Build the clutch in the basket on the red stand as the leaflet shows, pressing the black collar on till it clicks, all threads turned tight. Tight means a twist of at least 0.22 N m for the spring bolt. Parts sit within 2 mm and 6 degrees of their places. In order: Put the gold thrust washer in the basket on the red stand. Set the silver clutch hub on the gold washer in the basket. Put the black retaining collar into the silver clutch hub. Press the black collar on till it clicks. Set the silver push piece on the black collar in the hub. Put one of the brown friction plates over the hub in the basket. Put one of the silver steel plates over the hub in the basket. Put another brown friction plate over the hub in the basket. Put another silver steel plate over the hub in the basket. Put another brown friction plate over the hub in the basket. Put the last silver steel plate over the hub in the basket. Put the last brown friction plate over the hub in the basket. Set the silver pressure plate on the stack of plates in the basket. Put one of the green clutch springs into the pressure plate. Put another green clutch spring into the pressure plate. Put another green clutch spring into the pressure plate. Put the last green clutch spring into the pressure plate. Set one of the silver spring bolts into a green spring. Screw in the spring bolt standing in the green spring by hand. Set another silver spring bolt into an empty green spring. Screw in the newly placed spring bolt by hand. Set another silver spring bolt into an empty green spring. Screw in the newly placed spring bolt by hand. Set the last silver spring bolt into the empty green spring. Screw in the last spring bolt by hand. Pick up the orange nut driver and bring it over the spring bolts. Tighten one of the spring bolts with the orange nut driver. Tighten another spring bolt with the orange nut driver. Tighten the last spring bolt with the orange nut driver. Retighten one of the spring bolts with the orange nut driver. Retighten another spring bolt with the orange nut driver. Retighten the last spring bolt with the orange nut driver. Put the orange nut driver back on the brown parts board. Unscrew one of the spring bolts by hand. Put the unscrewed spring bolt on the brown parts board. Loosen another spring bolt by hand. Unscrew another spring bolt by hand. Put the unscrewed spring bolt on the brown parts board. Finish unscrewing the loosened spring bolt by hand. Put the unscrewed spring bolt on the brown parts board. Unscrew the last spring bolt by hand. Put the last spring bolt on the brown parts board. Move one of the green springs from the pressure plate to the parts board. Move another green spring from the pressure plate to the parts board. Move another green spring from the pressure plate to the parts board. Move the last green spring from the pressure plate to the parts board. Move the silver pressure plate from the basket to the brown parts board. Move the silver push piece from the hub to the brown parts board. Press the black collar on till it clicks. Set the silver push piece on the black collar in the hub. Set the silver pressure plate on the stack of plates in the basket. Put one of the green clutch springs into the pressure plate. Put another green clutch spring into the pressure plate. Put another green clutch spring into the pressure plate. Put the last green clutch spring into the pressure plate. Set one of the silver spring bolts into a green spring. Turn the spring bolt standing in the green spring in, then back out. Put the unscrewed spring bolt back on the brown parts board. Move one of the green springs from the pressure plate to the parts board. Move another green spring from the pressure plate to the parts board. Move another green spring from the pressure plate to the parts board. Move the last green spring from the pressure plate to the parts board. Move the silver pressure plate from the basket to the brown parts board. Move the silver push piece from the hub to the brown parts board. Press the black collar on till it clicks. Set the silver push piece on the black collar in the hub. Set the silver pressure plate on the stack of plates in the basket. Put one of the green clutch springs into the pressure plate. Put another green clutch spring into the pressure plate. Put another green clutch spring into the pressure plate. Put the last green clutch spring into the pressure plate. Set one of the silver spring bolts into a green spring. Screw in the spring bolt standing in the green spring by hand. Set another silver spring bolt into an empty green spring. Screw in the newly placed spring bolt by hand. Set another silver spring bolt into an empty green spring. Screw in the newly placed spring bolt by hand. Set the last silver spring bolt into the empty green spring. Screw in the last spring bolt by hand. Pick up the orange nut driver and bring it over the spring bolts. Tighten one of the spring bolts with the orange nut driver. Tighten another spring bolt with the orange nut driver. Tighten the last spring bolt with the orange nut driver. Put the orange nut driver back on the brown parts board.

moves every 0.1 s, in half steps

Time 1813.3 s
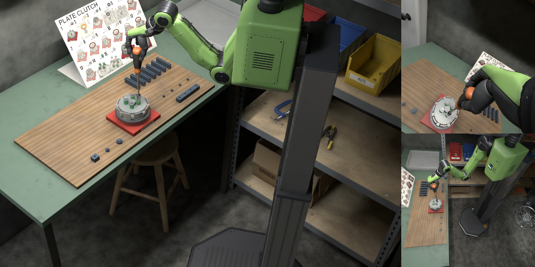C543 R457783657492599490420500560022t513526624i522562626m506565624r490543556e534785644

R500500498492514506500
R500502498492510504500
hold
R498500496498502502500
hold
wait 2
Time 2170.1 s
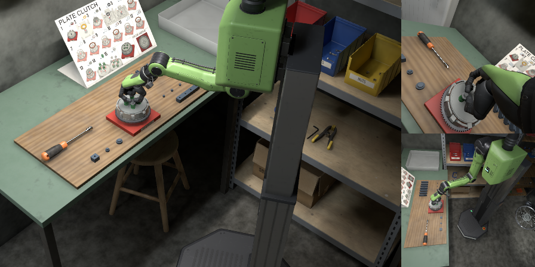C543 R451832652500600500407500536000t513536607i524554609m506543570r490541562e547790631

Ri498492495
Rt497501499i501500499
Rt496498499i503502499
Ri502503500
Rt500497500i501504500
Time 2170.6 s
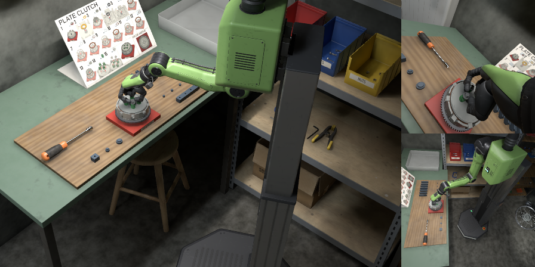C543 R451833652500600500407500536000t508536606i527556608m506543570r490541562e547790631

Rt505497500i496505500
Rt508497500i492504500
Rt509498500i492503500
Rt505501500i495498500
Rt502505499i499493499
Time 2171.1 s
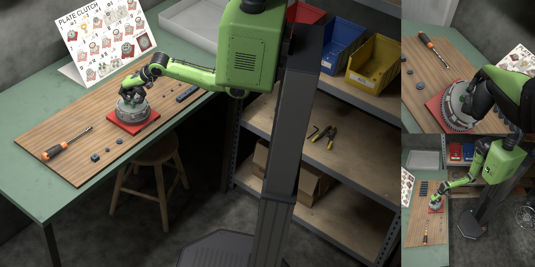C543 R451833652500600500407500536003t518533606i518559608m506543570r490541562e547790631

Rt501509497i501490497
Rt499508497i502490496
Rt499508497
hold
Rt498508496
Rt498509496
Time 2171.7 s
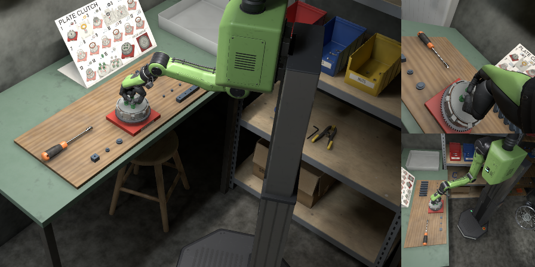C543 R451832652500600500407500536000t517535607i519556608m506543570r490541562e547790631

Ri502491496
Rt498510496
hold
hold
Rt503508497i500492496
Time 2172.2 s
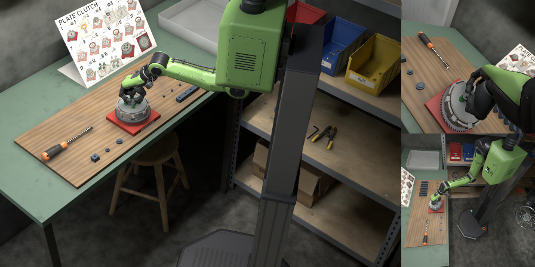C543 R451832652500600500407500536000t511537607i523554609m506543570r490541562e547790631

Rt501505498i502496498
Rt497500499i503500499
Rt496498499i503503499
Rt498497500i501504500
Rt503496500i498505500
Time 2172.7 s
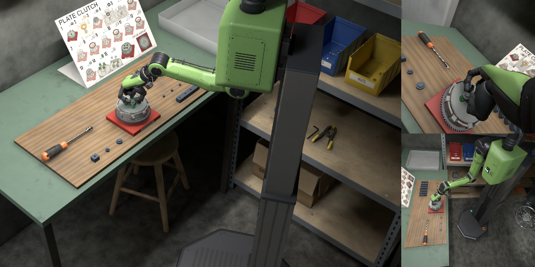C543 R451833652500600500407500536000t509535606i527557608m506543570r490541562e547790631

Rt507497500i494504500
Rt508498500i493503500
Rt499500500i501500500
Rt501499500i498502500m500500503r500499502
Rt502499500i497503500m500500504r500499504
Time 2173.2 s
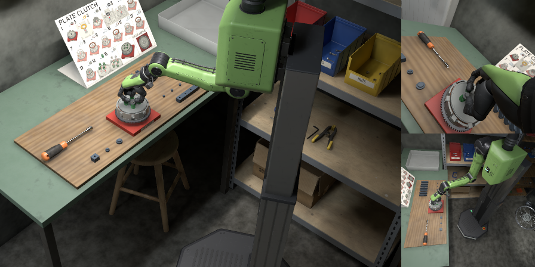C543 R451833652500600500407500536004t514533606i522561608m506543572r490540563e547790631

Rt504500500i496501500
Ri498499500
Ri499499500
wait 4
R500498500
hold
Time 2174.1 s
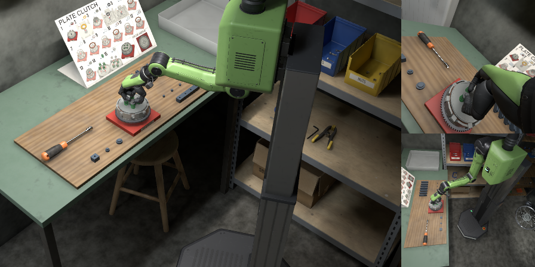C543 R451832652500600500407500536004t518533606i518561608m506543574r490540566e547790631

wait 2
Rt500504500i500495500
hold
Ri501495500
Rt500498500i501495500
Rt500498499i500499499
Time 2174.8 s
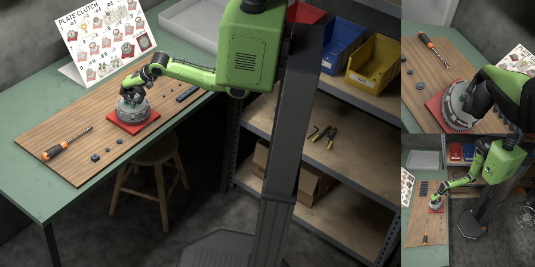C543 R452832652500600500407500536000t518535607i519556609m507543574r490540566e547790631

Rt500501498i500498498m500500499
Rt500504498i500497498m500500497r500501498
Ri501497498r500500497
Rt501505498i501495498m500500497
Rt501506497i501494497m500500497r500500497
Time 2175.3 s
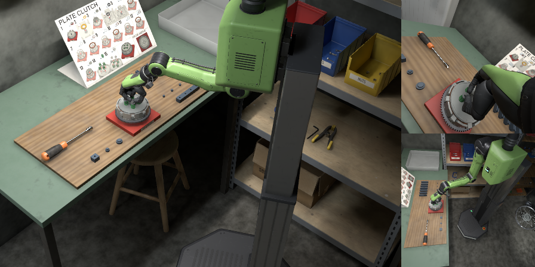C543 R451832652500600500407500536000t518534606i519555608m507544571r490540563e547790631

Rm500500497r500500497
Ri501493497m500500497
Rm500500497r500501497
Rt501507497m500500497
hold
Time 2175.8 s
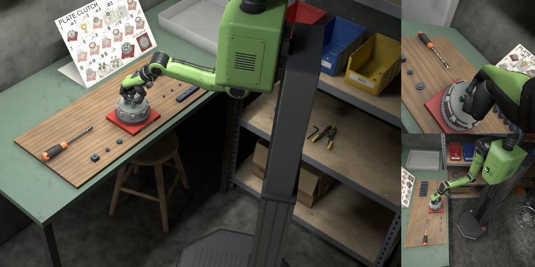C543 R451832652500600500407500536000t517534607i519555608m507544566r490541559e547790631

Rm500500497r500501498
hold
hold
Rm500501499r500501499
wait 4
Rt501504498i501498498m500500501r500500501
Rt500498500i500504500m500500502r500499502
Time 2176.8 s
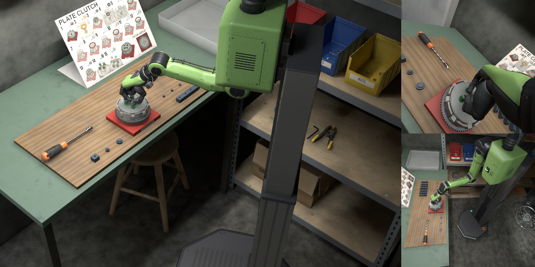C543 R451832652500600500407500536001t518534606i519555608m507545563r490543557e547790631

Ri500505500m500500503r500499503
hold
Rt501498500i499502500m500500502r500500502
Rm500499502
Rt501500500i500499500r500500502
Rt501503499i501496499m500500502
Rt500507498i501491498
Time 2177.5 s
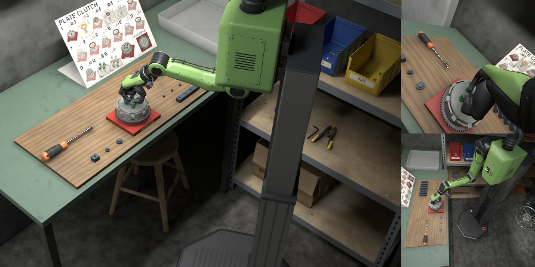C543 R451832652500600500407500536004t519533606i518559608m507544567r490542561e547790631

Rt500509497i501489497
Rt498508498i501491497m500500501
Rr500500501
R500502500i502492496
Rt498509496
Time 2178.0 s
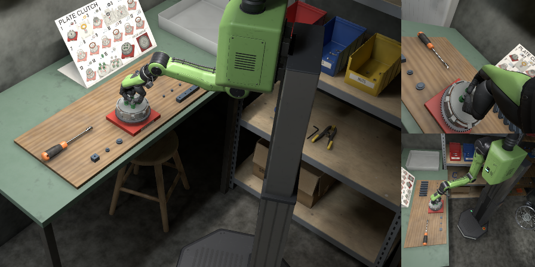C543 R451832652500600500407500536000t517535607i519555609m507544569r490542562e546790631

hold
Rt498510496i502491496
hold
Rt500510496
hold
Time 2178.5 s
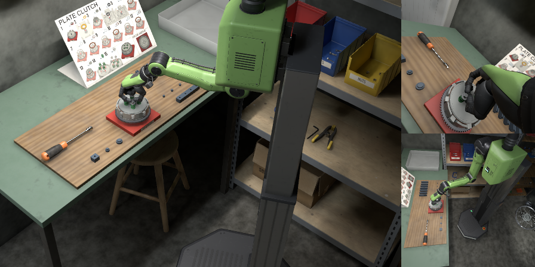C543 R451832652500600500407500536000t511537607i524553609m507544569r490542562e546790632

Rt498500499i502499499
Rt497497499i503502499
Ri503503500m500500501
Rt500496500i501504500
Rt505497500i496504500
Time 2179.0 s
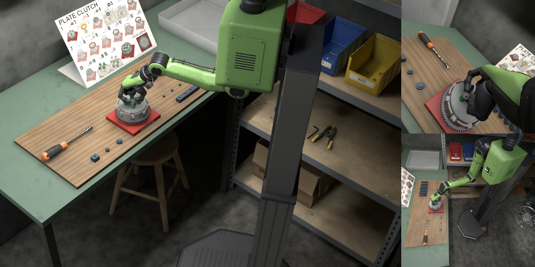C543 R451832652500600500407500536001t509534606i527556608m507544570r490542562e547790631

Rt509497500i493504500
Rt509498500i492503500
Rt506501500i496499500
Rt502505499i499494498
Rt500508498i501490497
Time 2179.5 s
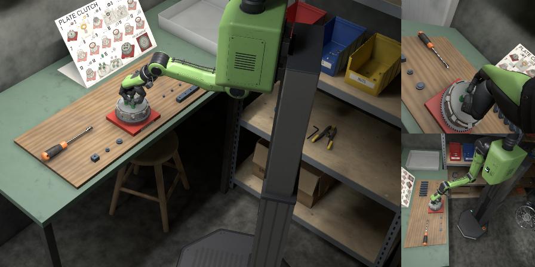C543 R451832652500600500407500536000t519535606i519556607m507544570r490542562e547790631

Rt498508498i501490497
hold
Rt498508496
Ri502492496
Rt498509496
hold
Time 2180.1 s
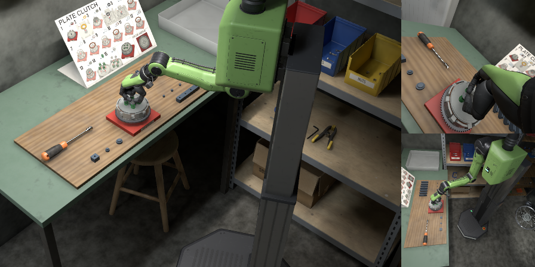C543 R451832652500600500407500536000t517535607i520555609m507544570r490542562e546790632

Rt498510496i502492496
Ri501491496
Rt499510496
Rt496502499i501498499
Rt495500499i503501499
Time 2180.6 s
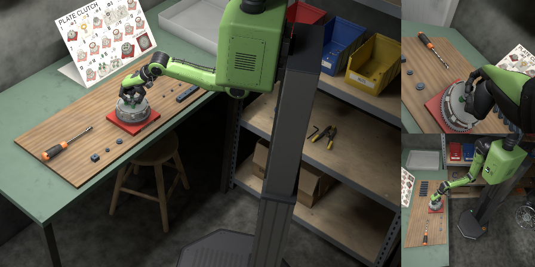C543 R451832652500600500407500536000t513536608i524553609m507544570r490542562e546790632

Rt495499499i504503499
Rt498498500
Rt503497500i498504500
Rt507497500i493504500
Rt509497499i491503500
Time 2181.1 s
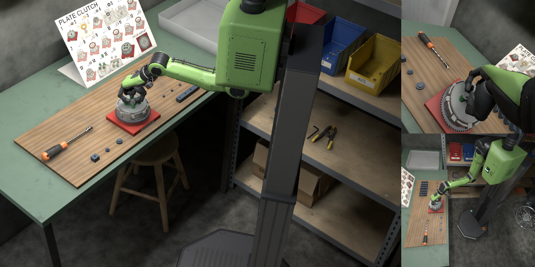C543 R451832652500600500407500536003t512534607i524558608m507544570r490542562e547790631

Rt507499500i494500500
Rt504503499i498495499
Rt501507498i501491497
Rt501509497i502490497
Rt498508497
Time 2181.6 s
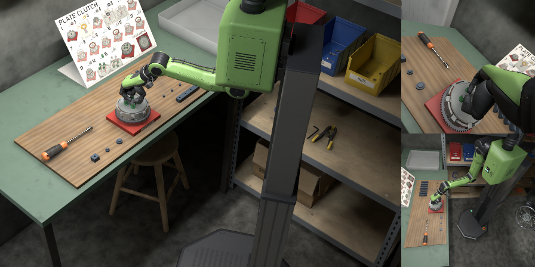C543 R451832652500600500407500536000t519534607i519555608m507544570r490542562e547790631

Ri501492496
Ri501492496
Rt498508496
Rt498509496i502491496
Ri503491496
Rt499510496
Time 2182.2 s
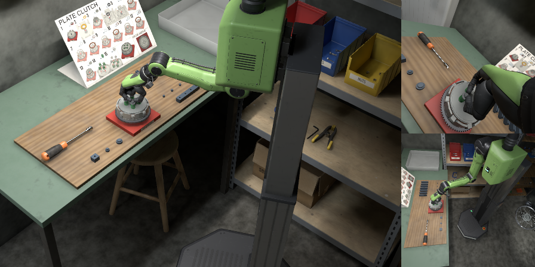C543 R451832652500600500407500536000t514535607i521554609m507544570r490542562e546790631

Rt500510496
Ri497492495
Rt496500499i501500499
Rt495498499i503502499
hold
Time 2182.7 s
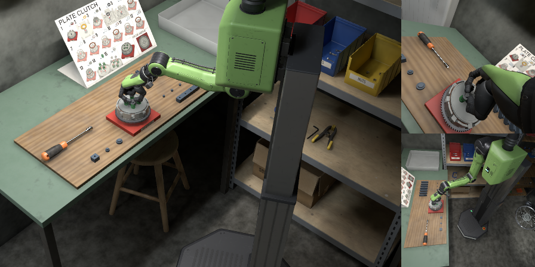C543 R451832652500600500407500536000t509536606i525554608m507544570r490542562e546790631

Rt501497500i501504500
Rt507497500i496504500
Rt510497500i492504500
Rt508499500
Rt504502500i496498500
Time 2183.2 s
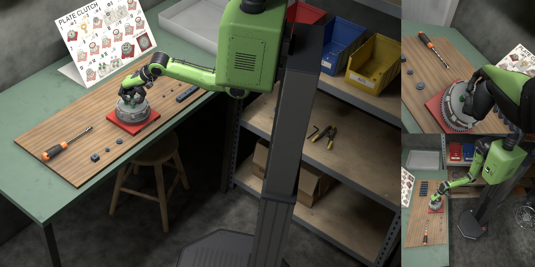C543 R451832652500600500407500536004t517532606i520560608m507544570r490542562e547790631

Rt502506499i500493498
Rt501509498i501489497
Rt499508498i501491497
Rt499508497
Rt499508496i502492496
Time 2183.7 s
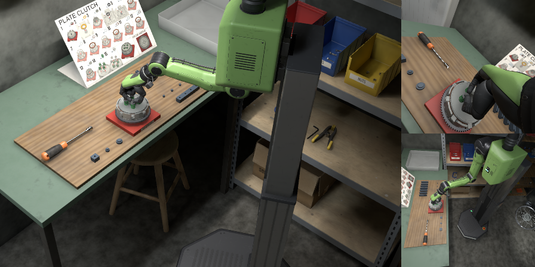C543 R451832652500600500407500536000t518535607i519555609m507544570r490542562e546790631

Rt498508496
Ri502491495
Rt498509495
Rt498510496
Ri501491496
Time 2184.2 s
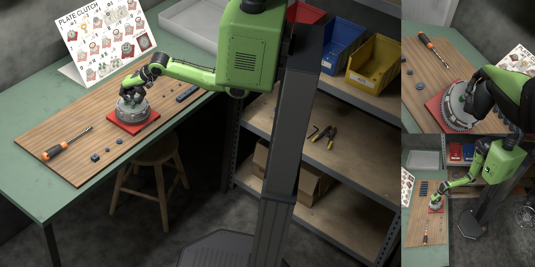C543 R451832652500600500407500536000t514536607i521555609m507544570r490542562e546790631

Rt500510496
Rt498501499i504498499
Rt496498499i503501499
Ri503503500
Rt499497500i501504500
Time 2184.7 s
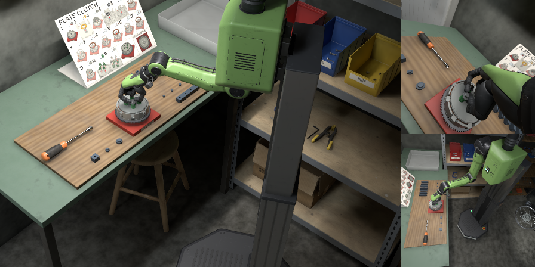C543 R451832652500600500407500536000t509536606i526554608m507544570r490542562e546790631

Rt504497500i497504500
Rt508497500i493504500
Rt509498500i492503500
Rt506500500i495500500
Rt503504499i499494499
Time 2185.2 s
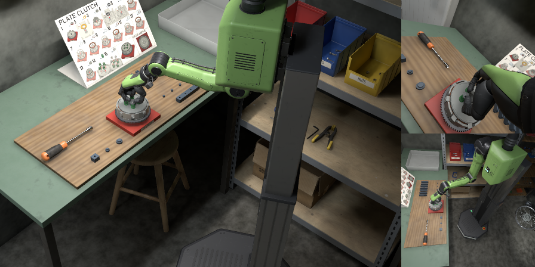C543 R451832652500600500407500536004t518533606i519560608m507544570r490542562e547790631

Rt501508497i501490497
Rt500509497i501490496
Rt498508497
Ri502492496
hold
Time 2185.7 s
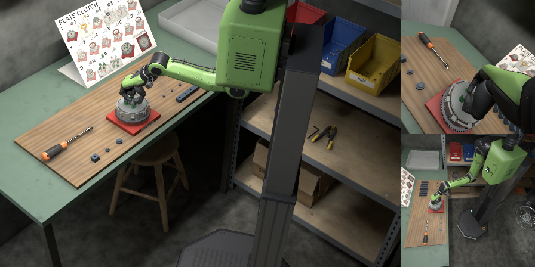C543 R451832652500600500407500536000t517535607i519555608m507544570r490542562e547790631

Rt498508496
Rt498509496i501492496
Ri501491496
Rt498510496
hold
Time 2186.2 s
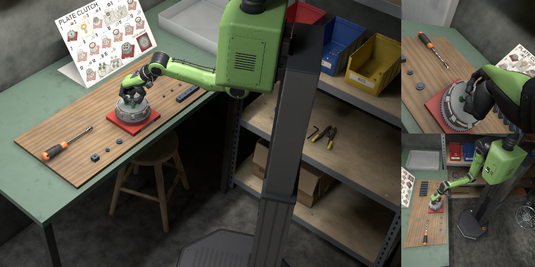C543 R451832652500600500407500536000t515536607i522554609m507544570r490542562e546790632

hold
Rt495500499i504500499
Rt494499499i505502499
Rt496498499
Rt501497500i499504500
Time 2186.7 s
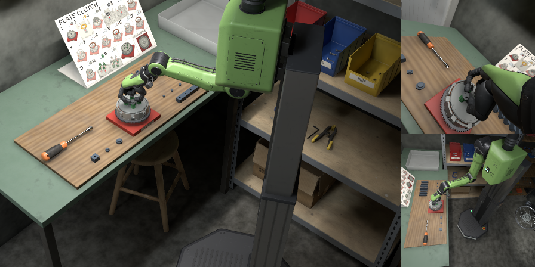C543 R451832652500600500407500536000t508535606i527555608m507544570r490542562e547790632

Rt507497500i495504500
Rt510497500i492504500
Rt508499500i494501500
Rt504502499i497496499
Rt501506498i500491498
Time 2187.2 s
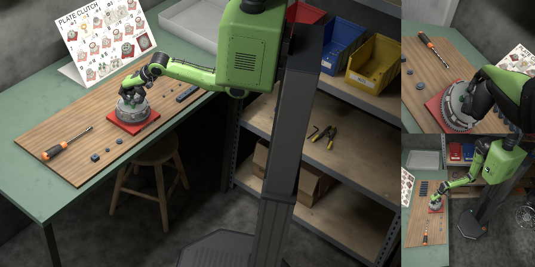C543 R451832652500600500407500536003t519533606i519558608m507544570r490542562e547790631

Rt500509497i501490497
Rt498508498i501492497
hold
Rt498508497i502492496
Rt499508496
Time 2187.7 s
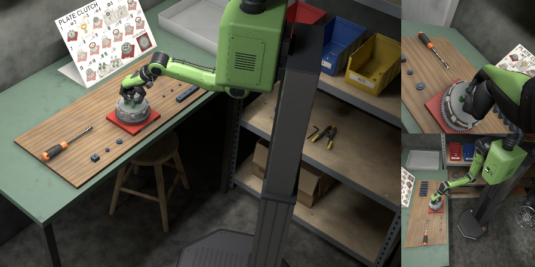C543 R451832652500600500407500536000t517535607i519555608m507544570r490542562e546790631

Rt498509496
Ri501491496
Rt499510496
Rt500510496i501491496
hold
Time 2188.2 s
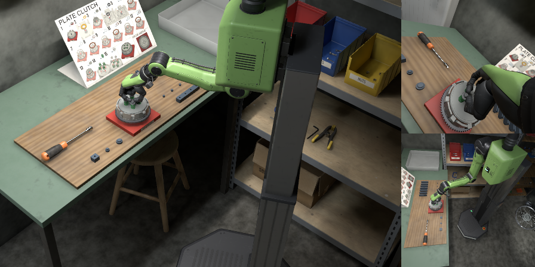C543 R451832652500600500407500536000t513536607i523554609m507544570r490542562e546790631

Rt496501499i504498499
Rt495499499i504501499
Rt495498499i503503499
Rt500497500i501504500
Rt505497500i496505500
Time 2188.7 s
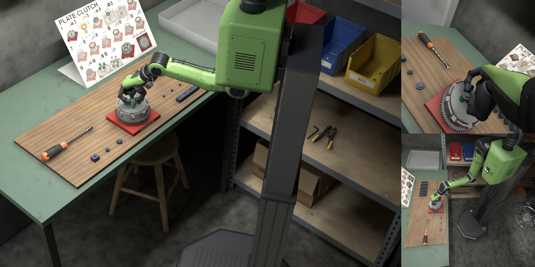C543 R451832652500600500407500536001t509534606i527557608m507544570r490542562e547790631

Rt509497500i493504500
Rt508498500i492503500
Rt505501499i495498499
Rt502505498i499493498
Rt501509497i501489497
